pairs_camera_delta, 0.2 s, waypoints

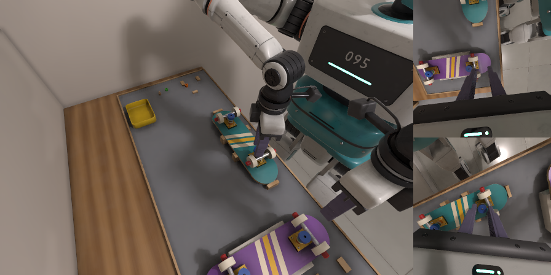R 153 29 598, 2 61 79, -10 79 -61, 29. L 253 138 397, 2 61 79, 89 -37 26, 30. Base. Camera 588, -2 -61 -79

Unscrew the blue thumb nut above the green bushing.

R: position x=+0 y=+2 z=+2 rotation rx=-0.1 ry=+0.0 rz=+0.1 grip=-29 | L: position x=+0 y=+0 z=+0 | base forward=-1 left=+0 turn_left=+0.0
